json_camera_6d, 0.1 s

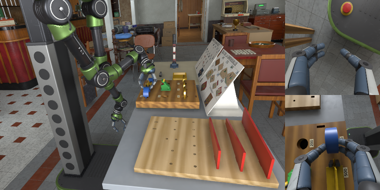R 28 -48 1203, -6 98 -19, -98 -2 18, 26, tips 0 -22 144, 12 21 146, -12 21 146. L -180 284 1621, 26 93 25, -96 28 -7, 40, tips 0 29 146, 12 -28 147, -12 -28 147. Base. Camera 1284, -7 -91 -40
{"right": {"position": [0.028, -0.048, 1.203], "rotation": [-0.167, -0.193, -0.967, -0.984, -0.025, 0.175], "gripper": 0.026, "thumb": [0.000, -0.022, 0.144], "index": [0.012, 0.021, 0.146], "middle": [-0.012, 0.021, 0.146]}, "left": {"position": [-0.180, 0.284, 1.621], "rotation": [0.133, 0.225, -0.965, -0.957, 0.284, -0.066], "gripper": 0.040, "thumb": [0.000, 0.029, 0.146], "index": [0.012, -0.028, 0.147], "middle": [-0.012, -0.028, 0.147]}, "base": [0.000, 0.000, 0.000]}

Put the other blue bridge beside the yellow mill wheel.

{"right": {"position": [0.028, -0.043, 1.204], "rotation": [-0.169, -0.195, -0.966, -0.984, -0.022, 0.176], "gripper": 0.012, "thumb": [0.000, -0.004, 0.138], "index": [0.012, 0.005, 0.140], "middle": [-0.012, 0.005, 0.140]}, "left": {"position": [-0.180, 0.284, 1.621], "rotation": [0.133, 0.225, -0.965, -0.956, 0.284, -0.066], "gripper": 0.040, "thumb": [0.000, 0.029, 0.146], "index": [0.012, -0.028, 0.147], "middle": [-0.012, -0.028, 0.147]}, "base": [0.000, 0.000, 0.000]}
